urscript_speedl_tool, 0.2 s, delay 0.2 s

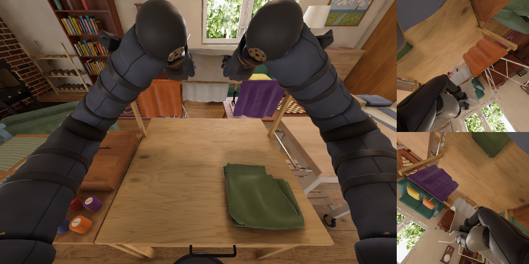R 125 90 452, 1 -17 99, 0 99 17, 0, tips 16 37 125, 21 49 125, 7 48 126, -12 47 122, -27 49 109. L -66 90 453, 1 -17 99, 0 -99 -17, 0, tips 16 -40 125, 21 -52 126, 6 -48 126, -12 -49 123, -28 -50 109. Base. Head 0 41. Camera 1438, 0 66 75, 100 0 0

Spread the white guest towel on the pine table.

speedl(in_tool([0.000, -0.017, -0.034, 0.00, 0.00, 0.00]), a=5) # right
rq_move(255) # right
set_thumb([0.000, 0.000, 0.000]) # right
set_index([0.000, 0.000, 0.000]) # right
set_middle([0.000, 0.000, 0.000]) # right
set_ring([0.000, 0.000, 0.000]) # right
set_little([0.000, 0.000, 0.000]) # right
speedl(in_tool([0.000, 0.018, -0.034, 0.00, 0.00, 0.00]), a=5) # left
rq_move(255) # left
set_thumb([0.000, 0.000, 0.000]) # left
set_index([0.000, 0.000, 0.000]) # left
set_middle([0.000, 0.000, 0.000]) # left
set_ring([0.000, 0.000, 0.000]) # left
set_little([0.000, 0.000, 0.000]) # left
set_base([-0.231, 0.000, 0.00])
set_head([0.00, 0.00])
